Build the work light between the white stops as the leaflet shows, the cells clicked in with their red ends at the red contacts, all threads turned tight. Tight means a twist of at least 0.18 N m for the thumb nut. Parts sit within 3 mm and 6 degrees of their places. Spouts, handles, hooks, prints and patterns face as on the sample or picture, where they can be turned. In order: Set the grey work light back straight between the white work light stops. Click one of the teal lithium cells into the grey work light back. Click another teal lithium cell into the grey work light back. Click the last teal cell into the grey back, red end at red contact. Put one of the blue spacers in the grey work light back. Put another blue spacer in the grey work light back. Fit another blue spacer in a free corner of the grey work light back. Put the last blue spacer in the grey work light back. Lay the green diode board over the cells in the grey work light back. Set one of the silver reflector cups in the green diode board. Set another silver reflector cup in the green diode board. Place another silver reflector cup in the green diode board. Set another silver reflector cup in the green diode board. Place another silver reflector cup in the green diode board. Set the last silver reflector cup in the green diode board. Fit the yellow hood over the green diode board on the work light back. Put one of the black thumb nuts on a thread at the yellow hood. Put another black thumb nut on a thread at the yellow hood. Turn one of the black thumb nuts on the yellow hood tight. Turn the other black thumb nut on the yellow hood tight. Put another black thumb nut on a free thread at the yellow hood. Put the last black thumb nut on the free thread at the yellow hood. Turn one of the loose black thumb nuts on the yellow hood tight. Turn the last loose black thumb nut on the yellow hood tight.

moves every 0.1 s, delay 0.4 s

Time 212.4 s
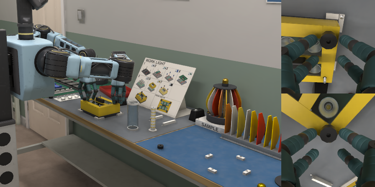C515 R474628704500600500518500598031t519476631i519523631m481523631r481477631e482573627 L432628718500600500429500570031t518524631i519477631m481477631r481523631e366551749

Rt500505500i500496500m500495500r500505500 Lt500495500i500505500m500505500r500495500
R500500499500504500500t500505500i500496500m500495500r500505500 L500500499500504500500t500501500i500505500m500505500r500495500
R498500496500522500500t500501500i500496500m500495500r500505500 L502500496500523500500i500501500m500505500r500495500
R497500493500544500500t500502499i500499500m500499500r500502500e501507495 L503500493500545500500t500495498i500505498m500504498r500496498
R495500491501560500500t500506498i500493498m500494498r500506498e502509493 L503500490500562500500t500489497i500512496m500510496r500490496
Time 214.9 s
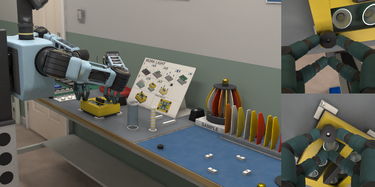C515 R466628707500600500457500410019t518483631i519518631m481506627r481494627e476583632 L425628713500600500542500409019t519517631i519482631m481494627r481506627e361553750

R510500500501572500500 L507500508500574500500
R510499498501572500500 L509500506500574500500
R509499496501571500500 L510500504500573500500e509501498
R508500494501571500500 L511500502500573500500e509499498
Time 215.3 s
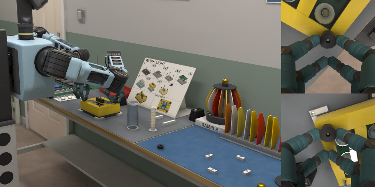C515 R469629709501600500405501468019t518483631i519518631m481506627r481494627e474585634 L425629717500600500462500407019t518517631i519482631m481494627r481506627e359554751

R507500493501568500500 L511500500500570500500e511498497
R504500494500549501500 L508500499500551500500e508499498
R502499496500528500500 Le505502499
hold
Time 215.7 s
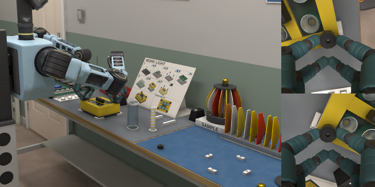C515 R472629709501600500411500546019t518482631i519517631m481506627r481494627e473588633 L428629719500600500406500466019t518517631i519482631m481494627r481506627e360555751

hold
L500499499501501500500
hold
hold
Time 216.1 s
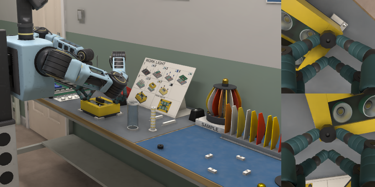C515 R474629707500600500454500589019t518482631i519517631m481506627r481494627e473590632 L430629720500600500404500527019t518517631i519482631m481494627r481506627e363554750

Rt500507498i500490497m500496498r500504498 Lt500493498i500510496m500503498r500497498
Rt500501500i500501500m500499500r500499500 Lt500499500i500499500m500501500r500501500
Rt500498500i500502500m500502500r500498500 Lt500502500i500498500m500498500r500502500
R499499500500496500500t500496500i500504500m500504500r500496500 L499499499500496500500t500504500i500496500m500496500r500504500
